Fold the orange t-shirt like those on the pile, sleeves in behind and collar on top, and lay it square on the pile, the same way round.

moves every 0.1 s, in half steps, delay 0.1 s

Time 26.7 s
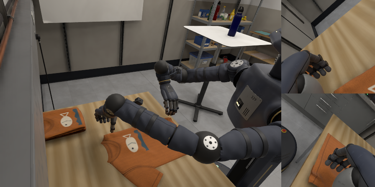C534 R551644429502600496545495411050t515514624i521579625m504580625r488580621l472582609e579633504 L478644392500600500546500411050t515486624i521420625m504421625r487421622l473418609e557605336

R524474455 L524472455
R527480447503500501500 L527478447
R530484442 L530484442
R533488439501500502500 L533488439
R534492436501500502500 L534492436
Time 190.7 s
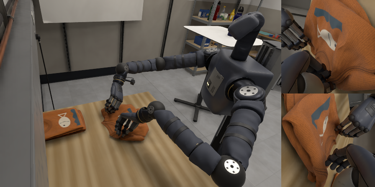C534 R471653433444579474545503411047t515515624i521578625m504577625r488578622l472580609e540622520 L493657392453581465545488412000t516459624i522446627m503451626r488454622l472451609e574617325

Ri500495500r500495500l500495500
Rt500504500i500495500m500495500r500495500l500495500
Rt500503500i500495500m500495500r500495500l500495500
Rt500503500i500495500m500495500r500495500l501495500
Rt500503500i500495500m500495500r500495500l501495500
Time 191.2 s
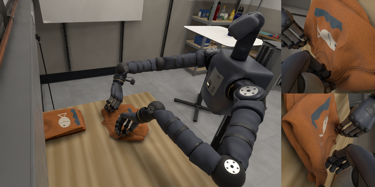C534 R471653433444579474545503411033t515521624i521570625m504570625r488571622l472572609e540622520 L493657392453581465545488412000t516459624i522446627m503451626r488454622l472451609e574617325

Rt500503500i500495500m500495500r500495500l500495500
Rt500504500i500495500m500495500r500495500l500495500
Rt500504500i500495500m500495500r500495500l500495500
Rt500504500i500495500m500495500r500495500l500495500
Rt500504500i500494500m500495500r500495500l500495500
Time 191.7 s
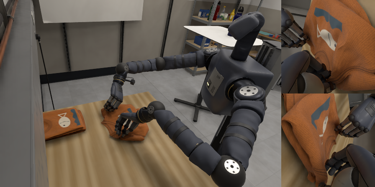C534 R471653433444579474545503411021t515526624i521562626m504562625r488563622l472565609e540622520 L493657392453581465545488412000t516459624i522446627m503451626r488454622l472451609e574617325

Rt500504500i500494500m500495500r500495500l500495500
Rt500504500i500494500m500495500r500495500l500495500
Rt500504500i500494500m500495500r500495500l500495500
Rt500505500i500493499m500495500r500495500l500495500
Rt500505500i500493498m500495500r500495500l500495500
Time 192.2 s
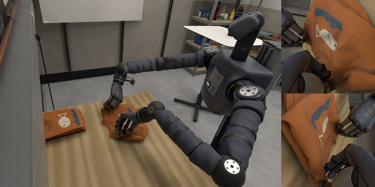C534 R471653433444579474545503411007t515532624i521554626m504554625r488555622l472557609e540622520 L493657392453581465545488412000t516459624i522446627m503451626r488454622l472451609e574617325

Rt500505500m500495500r500494500l500494500
Rt500506500m500495500
Rt500507500
Rt500505499i499498500m500498499
Rt502522492i498489496m501494497
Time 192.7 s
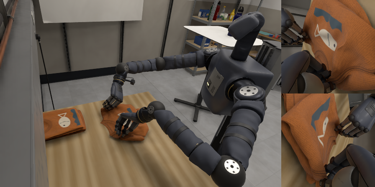C534 R471653433444579474545503411000t515535626i522551626m504548626r487548622l472549609e540622520 L493657392453581465545488412000t516459624i522446627m503451626r488454622l472451609e574617325

Rt504537482i497479491m502489494
Rt507547472i497472486m502486492
hold
Rm503489493
hold
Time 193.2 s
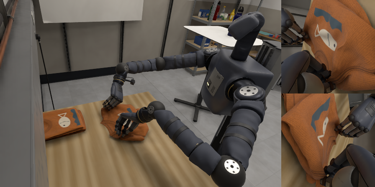C534 R471653433444579474545503411000t515538625i521551626m504546625r487547622l472549609e540622520 L493657392453581465545488412000t516459624i522446627m503451626r488454622l472451609e574617325

Ri496472485
hold
Rt506546472i496472485
Rt506546472
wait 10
R503486501 L502484499
R505470502501500502500 L504468500501500502500
R508458504 L507456502503502501500
R508454505501500502500 L507452502503502501500
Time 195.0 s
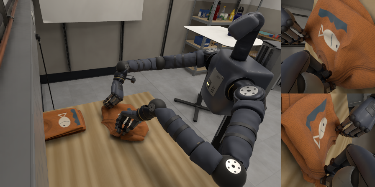C534 R472649433443578474545504411000t516538625i522551626m504546625r487547622l472549609e540621520 L493653392453581466545489411000t516459624i522446627m503451626r488454622l472451609e574616325

R508448505e494470513 L506448500503502501500
R510446505501500502500 L506444500503502501500
R512444504 L510440503504502500500
R515442505501500502500 L512438504505502502500
R517438506499500503500 L514436503503504503500
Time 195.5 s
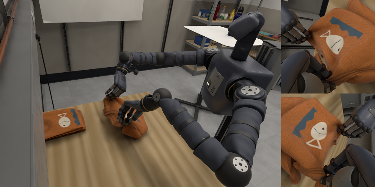C534 R474635435442578475545505411000t516538625i522551626m504546625r487547622l472549609e539614524 L495638393451582470543492410000t516459624i522446627m503451626r488454622l472451609e574611323

R520436508 L517434504503504501500
R523434511498500501500 L520432508503504501500
R526434512498500501500 L524432508
R528434513496500501500e502468523 L529430510502502499500
R533434515 L533430513503504501500
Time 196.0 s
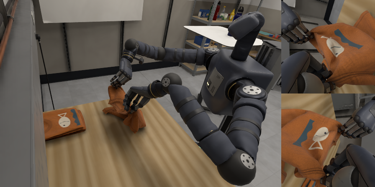C534 R480618437441576474545504411000t516538625i522551626m504546625r487547622l472549609e539607528 L501620394449582473541495409000t516459624i522446627m503451626r488454622l472451609e574605322

R536434516496498501500 L535430515503504501500
R538434516 L538432516502504499500
R540436517498500501500 L540432517502504499500e491466503
R541436519498500501500 L543434518503504501500
R546438519496500501500 L546434519501504502500
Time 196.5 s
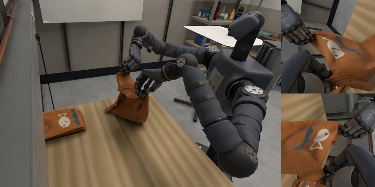C534 R490601441440575471546503411000t516538625i522551626m504546625r487547622l472549609e540600534 L511602399448582477537498407000t516459624i522446627m503451626r488454622l472451609e572598323

R546438519 L548436520500504500500
R546442521498500501500 L548438520502504499500
R546442521496500501500e511470524 L548440520502504499500
R548446520e514468527 L550444520500506500500
R550450520499500503500e512474521 L551448522
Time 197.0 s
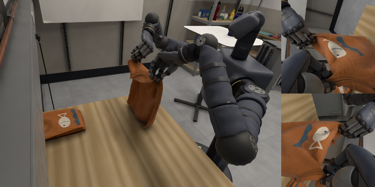C534 R502584446439573469545500411000t516538625i522551626m504546625r487547622l472549609e543593540 L523585404446582480534499406000t516459624i522446627m503451626r488454622l472451609e569589326

R551458522499500503500e511484519 L551454522502504499500
R549458522e515478524 L549454522502504499500
R549464522498500501500 L551462522500504500500
R549466522498500501500 L551466522500504500500
R546470521498500501500 L546470521500504500500
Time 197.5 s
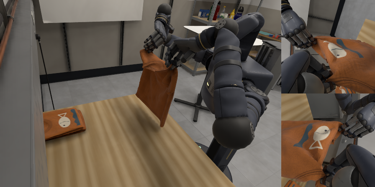C534 R516574452437571468545500411000t516538625i522551626m504546625r487547622l472549609e547587546 L537574410445582482530500405000t516459624i522446627m503451626r488454622l472451609e565580330

R544476520499500503500 L544474522500504500500
R542480521 L544478520e498466511
R539482519 L541482519499504498500e500466513
R536484516498500501500 L537484518
R531486514 L531486514502502499500
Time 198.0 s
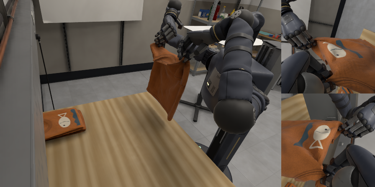C534 R527568457436570468545500411000t516538625i522551626m504546625r487547622l472549609e551583552 L549568415445582484527499404000t516459624i522446627m503451626r488454622l472451609e564570335

R518492508 L518490508
L505496502500502500500
hold
hold
hold
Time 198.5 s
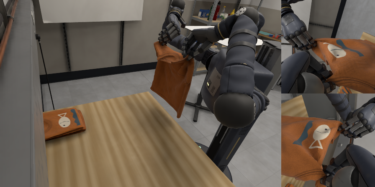C534 R530566458436570467545500411000t516538625i522551626m504546625r487547622l472549609e552583553 L552566416445582485526500403000t516459624i522446627m503451626r488454622l472451609e563567336

hold
hold
hold
hold
hold
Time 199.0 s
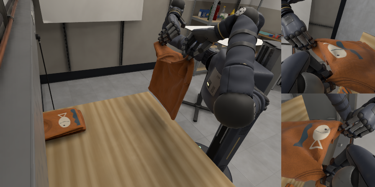C534 R530566458436570467545500411000t516538625i522551626m504546625r487547622l472549609e552583553 L552566417445582485526500403000t516459624i522446627m503451626r488454622l472451609e563567336

hold
hold
hold
hold
hold
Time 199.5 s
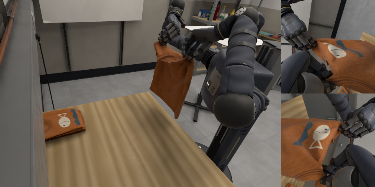C534 R530566458436570467545500411000t516538625i522551626m504546625r487547622l472549609e552583553 L552566417445582485526500403000t516459624i522446627m503451626r488454622l472451609e563567336

hold
hold
hold
hold
hold
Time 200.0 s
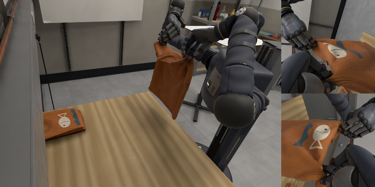C534 R530566458436570467545500411000t516539625i522551626m504546625r487547622l472549609e552583553 L552566417445582485526500403000t516459624i522446627m503451626r488454622l472451609e563567336

R492512496503500501500 L494512496500498500500
R485524493 L486526492
R481534488504500500500 L479536489500498500500
R477538485506500500500 L475540486500498500500
R473542485506500500500 L474542486500498500500
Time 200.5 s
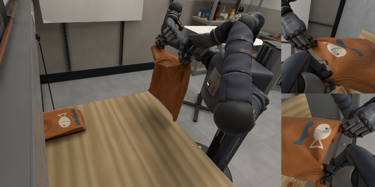C534 R527572457436570469545502411000t516539625i522551626m504546625r487547622l472549609e551585553 L549572415445582484527500404000t516459624i522446627m503451626r488454622l472451609e564571334

R470544483506500500500 L471544485500496500500
R466548483507500502500 L466546483
R463548482509500501500 L461548482500496500500
R460548479511500500500 L459550481500496500500
R457548477511500502500 L456550480500494500500
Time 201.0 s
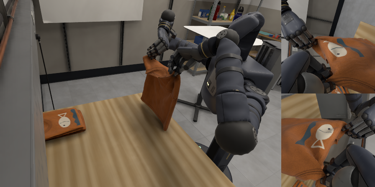C534 R518584452436572474545508411000t516539625i522551626m504546625r487547622l472549609e548590549 L539584411445582482531500405000t516459624i522446627m503451626r488454622l472451609e567582328

R455550476511500502500 L454550479500494500500
R451552478513502501500e486504475 L452550480500494500500
R451550478514502503500 L450552480500494500500e520534484
R451550478514500503500 L448552481e522530483
R451552478514500503500 L450550480500496500500
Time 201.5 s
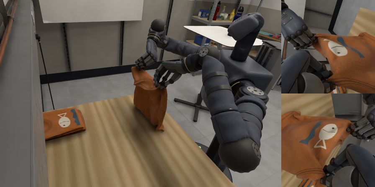C534 R505598447434574483544520413000t515539625i522551626m504546625r487547622l472549609e544592542 L526598405447582480536500407000t516459624i522446627m503451626r488454622l472451609e571593324

R449554477517502504500 L450552480500494500500
R451552478517502504500 L448554481501494502500
R452550480517502504500 L449552483501496502500
R454550479517502504500 L453550483498496501500
R454548479517500504500 L453548483498494501500
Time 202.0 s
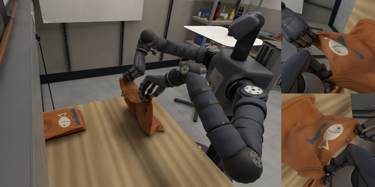C534 R492612441432573495543534416000t515539625i522551626m504546625r487547622l472549609e539593532 L513612400448582477540500408000t516459624i522446627m503451626r488454622l472451609e575600321

R456548480517500504500 L453546483
R459546481515502507500 L456544484500496500500
R461542481515502507500 L458542486500496500500
R461538482515502507500 L461538487501496502500
R464536484515500505500 L463536486
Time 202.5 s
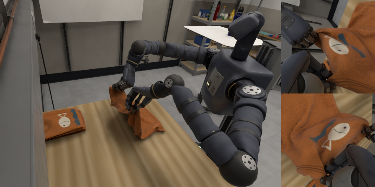C534 R480624437429570507540548422000t515539625i522551626m504546625r487547622l472549609e536595520 L501624396449582475543500410000t516459624i522446627m503451626r488454622l472451609e575606322

R468532484513500506500 L465532487500498500500
R473528485513500506500 L470526488500498500500
R476524488510502505500 L476524492500498500500
R487514494 L485514495
R496504500503500501500
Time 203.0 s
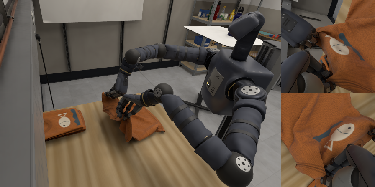C534 R472632433426566515537558428000t515539625i522551626m504546625r487547622l472549609e535596509 L493632393449582474545500411000t516459624i522446627m503451626r488454622l472451609e574609323

hold
hold
hold
hold
hold
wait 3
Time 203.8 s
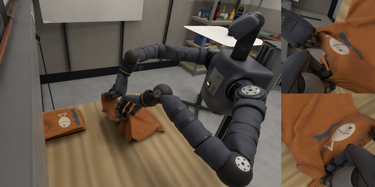C534 R472632433426565515537559428000t515539625i522551626m504546625r487547622l472549609e535596508 L492632393449582474545500411000t516459624i522446627m503451626r488454622l472451609e574610323

R493508492495500498500 L495508493499500498500
R486518486492500495500 L488518485499500496500
R482526481489500493500 L482526479499498492500
R482528479487500494500 L479530478499498492500
R482532479485500493500 L479534478498500490500
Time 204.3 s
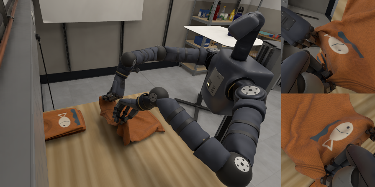C534 R469636430428569511539553424000t515539625i522551626m504546625r487547622l472549609e535598506 L490636389453584473546498411000t516459624i522446627m503451626r488454622l472451609e574610323

R482536479482500492500 L481536477497500491500
R482540481482500492500 L483538478497500491500
R487542481482500492500 L486542480498500490500
R490540485482500492500 L491542482498500490500
R491540486484500491500 L494540483497500491500e495504504
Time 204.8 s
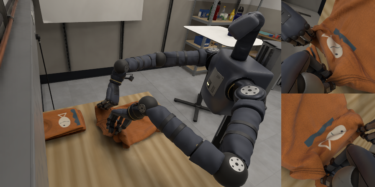C534 R465647424434575500542537417000t515539625i522551626m504546625r487547622l472549609e536606501 L485646384460587472545492411000t516459624i522446627m503451626r488454622l472451609e573612324

R494540489485500493500 L495538487497500491500e495504504
R499536492485500493500 L496536489499498492500e497504503
R499532496487500494500 L499532492500498494500
R500526496490500495500 L500526496498500494500
R501516497 L501516497
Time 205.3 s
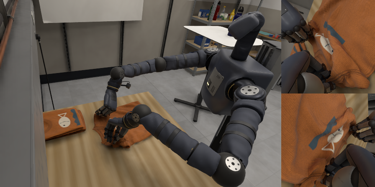C534 R464656421439579490544523413000t515539625i522552626m504546625r487547622l472549609e537614499 L485656380467589470545487412000t516459624i522446627m503451626r488454622l472451609e572614325

R500506500497500499500
hold
hold
R499500503499500498500t506544473 L501500497502500499500i496531484
R498500505497500499500t504534482i497481491m501496496r499506501l499506501 L502500495504500499500t504469483i497522490m502505496r499493501l498494501
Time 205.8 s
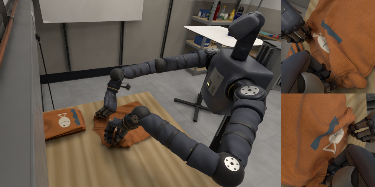C534 R464658421440579488544521413000t515539625i522552626m504546625r487547622l472549609e537616499 L485657380468590469545486412000t516459624i522446627m503451626r488454622l472451609e572614326

R498498505496500500500t501504497i499505499m500518502r499522502l497520502 L502498495506500498500t500498497i499497499m500487500r499481502l497483502
R498500505497500497500t500477500i500527500m500535502r499530501l499528501 L503498497t499526501i499478500m500470500r498467500l500468501
R498500505497500497500t500469501i499526500m501530501r500527499l501525500 L502500495504500499500t499533501i499474499m501473500r500474500
R498498505t500469500i499525498m501516498r501515498l501515499 L502500495503500497500t500530501i499477498r501486499l502484498
R498500507496500500500t500486500i499514498m500507498r501508498l502509498 L502498495503498497500t500512499m501491499r501493499l502492498
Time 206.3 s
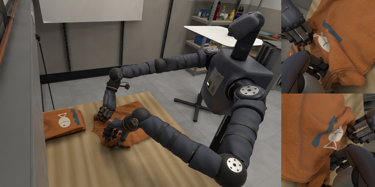C534 R463657422441580486545517412044t515518625i521576626m504578627r486579623l471579611e537616499 L485657379469591473545489411045t515484625i521424627m504423626r486422623l471420611e573614325

R498500505495500498500t500497500i500510498m500504499r501503499 L502498495504498499500t500502500
R498500505i500502500 L502500495504500499500i500499500
R497500503497500499500i500498501 L502500493504500499500
R498500505497500497500i500496501 L502498495506500498500
R498500507495500498500 L502498495
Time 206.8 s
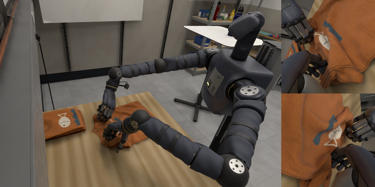C534 R462658424442580483545514412058t515511625i521585625m504583625r488583621l472585609e538617501 L486657377471593476545491411058t515490625i521417625m504417625r487417622l472415609e574614324

R498498505 L502498495504500499500
R498496505497500499500 L503498497504500499500
R500482504497500497500 L504490499505500496500
R502468506498500494500 L503482501506500493500
R506456511497500493500e492474514 L501472502508498493500
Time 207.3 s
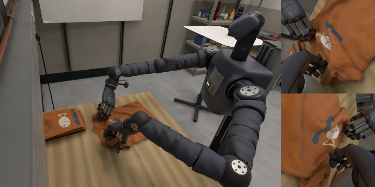C534 R462655425444581480545510411057t515511625i521583625m504583625r488583621l472585609e538617501 L487656377474594480545493411058t515490625i521417625m504417625r487417622l472415609e575614323

R509452514497500493500 L503468503510498492500
R511450517497500491500 L503464503509500490500
R516454520497500491500 L503464503509500490500
R519460523498500490500 L501464504511500489500
R522468524498500490500 L503468503511500489500
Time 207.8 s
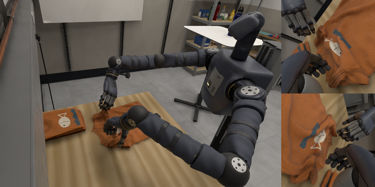C534 R466643429451584478546504411057t515511625i521583625m504583625r488583621l472585609e536611506 L488647378482598488545497411058t515490625i521417625m504417625r487417622l472415609e573612324

R522474524497500493500 L503472501508500493500
R518482521498502494500 L503476501506500493500
R511490513 L501486502
hold
hold
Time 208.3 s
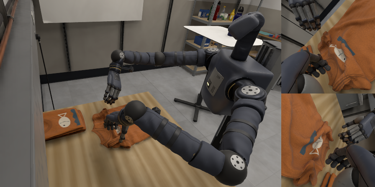C534 R470638434455586477545500411057t515511625i521583625m504583625r488583621l472585609e537611514 L488642378488599494545500411058t515490625i521417625m504417625r487417622l472415609e572610325

hold
R514498497501500497500t500496500i500504500m500504500r500504500l501502500 L500502500
R530496495504500492500 L501506502
R540496494505498490500i500503500m500503500 L501508502
R544496492505498490500l500501500 L501510502499500503500
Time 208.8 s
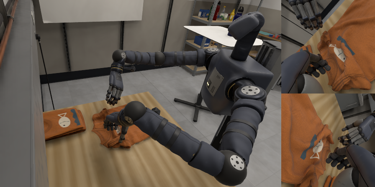C534 R474638433458588479545500411064t515507625i521586625m504586625r488587621l473587609e537611514 L488642378488599494545500411058t515490625i521417625m504417625r487417622l472415609e572611325

R550496490507500489500l500501500 L498510501
R556496490506500487500l500502500e500494513 L500510500
R560496488508500486500 L501510502
R564496489508500486500 L501512502499500503500
R570496487507500485500 L499514503
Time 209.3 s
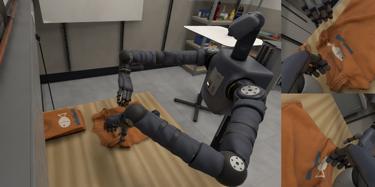C534 R489637430468593484546500411065t515507625i521587625m504587625r488587621l473590609e537610517 L488645379486599493545500411058t515490625i521417625m504417625r487417622l472415609e572612325

R574498485507500485500 L499514503
R577500482507500485500 L499514503
R580504481507500485500 L501514502499500503500
R582506480507500485500e500500500 L501514502
R582510480508500486500 L499514503499500503500
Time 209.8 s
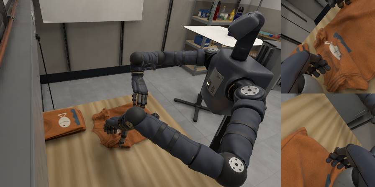C534 R510637426481598490545500411065t515507625i521587625m504587625r488587621l473589609e537612518 L488649379485598492545500411058t515490625i521417625m504417625r487417622l472415609e573613325

R576514480508500486500 L499514503
R570522480505500485500 L499514503
R560530484506500487500 L499512503499500503500
R551536487506500487500 L501512502
R537542490505500490500 L501512502
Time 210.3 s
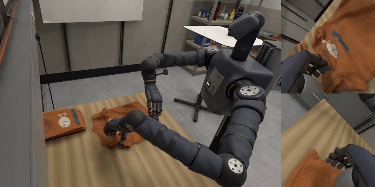C534 R529643421493600497545500411065t515507625i521587625m504587625r488587621l473589609e538614517 L487653380483598491545500411058t515490625i521417625m504417625r487417622l472415609e573614325

R525546493504500492500 L500512500
R518550496502500495500 L498512501499500503500
R512550498502500495500e506522500 L499510503
R506546500e504516500 L501508502
R503538501501500497500 L501506502e499494498
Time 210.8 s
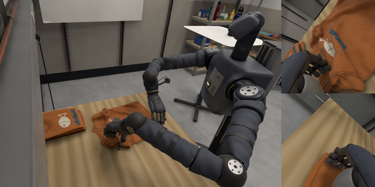C534 R535656420499600500545500411065t515507625i521587625m504587625r488587621l473589609e539621515 L487656380482598491545500411058t515490625i521417625m504417625r487417622l472415609e574615325

R500524500
hold
Rt500504500i500497500m500499500r500494500l500494500
Rt500510500i500494500m500497500
Rt501516499i500491500m500495500l499495500
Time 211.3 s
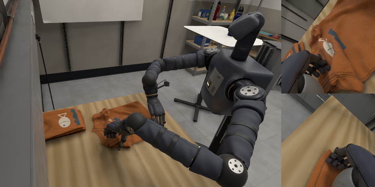C534 R535660420500600500545500411063t515507625i521585625m504586625r488584621l473585610e540623515 L487656380482598491545500411058t515490625i521417625m504417625r487417622l472415609e574615324

Rt500512499i500494500r500497500l499497500
Rt501521496i500488498m500491499r500494500l500495500 Lt500495500i500505501m500505501r500505500l500504500
Rt503533490i500479496m500486498r500492500l500493500
Rt504538485i500475494m500483497r500492500l500493500 Lt500495500i500505500m500505500r500505500l500504500
Rt503529486i499480494m500485497r500491500l500491500 Lt500496500i501505500m500506500r500505500l500504500
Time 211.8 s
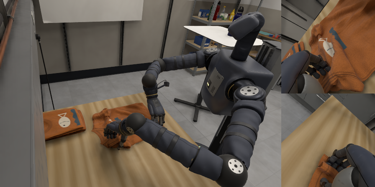C534 R535660420500600500545500411012t517541619i521564623m504572624r488575621l472577609e540623515 L487656380482598491545500411049t515486625i520421626m504421626r487421622l473418609e574615324

Rt502518492i499484496m500488498r500490500l500490500 Lt500496500i501506500m500506500r500505500l500504500
Rt502517491i499482494m500490498r500491500l500491500 Lt500496500i500505500m500505500r500505500l500504500
Rt503519490i500480493m500490498r500492500l500493500 Lt500496500i500506500m500506500r500505500l500504500
Rt503522488i500479492m501490497r500494500l500494500 Lt500496500i500506500m500506500r500505500l500504500
Ri500478492m501490497r500495500 Lt500495500i500506500m500506500r500505500l500504500
